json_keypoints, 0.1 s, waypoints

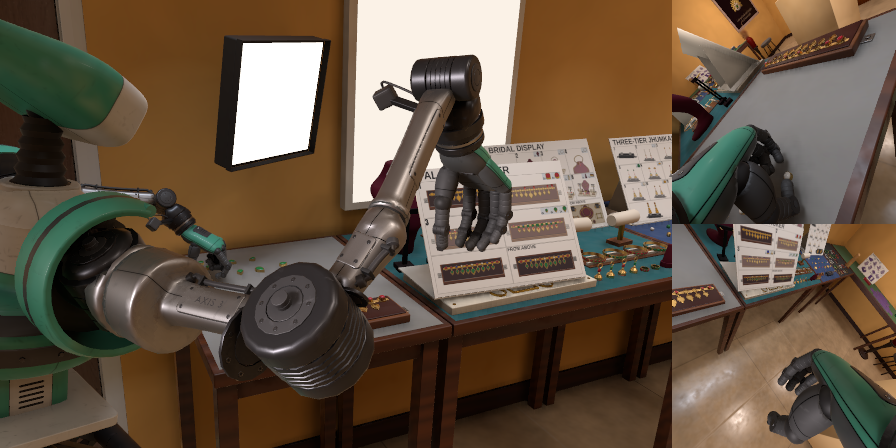R 419 -442 338, -19 0 -98, 98 0 -19, 36, tips 15 21 124, 21 72 125, 4 72 125, -12 73 122, -27 75 109. L 516 311 11, 4 -6 -100, -58 81 -7, 12, tips 18 -28 107, 17 -66 108, 6 -43 74, -10 -40 66, -21 -39 59. Base. Camera -219 -862 600, 67 67 -31, 71 -70 2
{"right": {"points": [441.6, -441.7, 455.9, 391.5, -442.1, 343.2, 446.9, -441.9, 332.7], "thumb": [15.5, 20.9, 124.1], "index": [21.1, 72.4, 125.5], "middle": [4.5, 72.2, 125.0], "ring": [-12.1, 72.9, 122.0], "little": [-27.2, 74.8, 109.4]}, "left": {"points": [511.6, 318.0, 130.8, 506.7, 324.3, 10.0, 525.6, 298.1, 12.2], "thumb": [17.6, -27.5, 106.6], "index": [17.4, -66.4, 108.0], "middle": [6.4, -43.3, 74.1], "ring": [-9.5, -40.5, 66.4], "little": [-21.3, -39.2, 59.2]}, "base": [0.0, 0.0, 0.000]}

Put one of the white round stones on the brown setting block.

{"right": {"points": [441.3, -441.7, 455.6, 391.4, -442.4, 342.8, 447.4, -442.1, 332.4], "thumb": [15.4, 20.5, 124.0], "index": [20.9, 73.0, 125.2], "little": [-28.2, 74.9, 109.4]}, "left": {"points": [512.1, 319.1, 130.9, 507.2, 325.5, 10.1, 526.1, 299.3, 12.3], "thumb": [17.5, -27.4, 107.3], "index": [17.4, -65.6, 107.8], "middle": [6.3, -43.2, 74.0], "little": [-21.1, -39.3, 58.9]}, "base": [0.2, 0.3, -0.001]}
